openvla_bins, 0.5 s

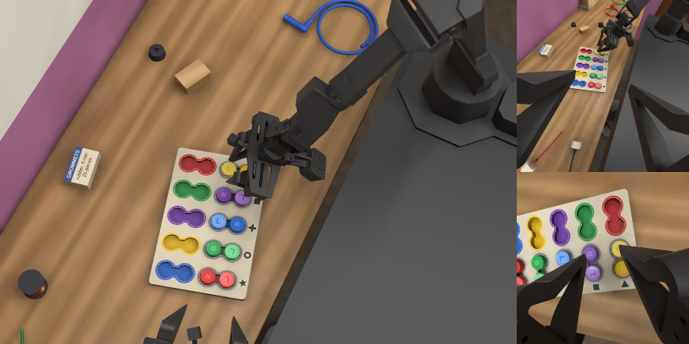R -43 -3 1533, -51 28 81, 10 -92 38, 41. L -70 207 1198, 11 -52 85, 97 25 3, 66. Camera 2234, 3 -38 -93

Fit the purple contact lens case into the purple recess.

125 138 135 123 143 130 159 128 128 128 128 128 128 255
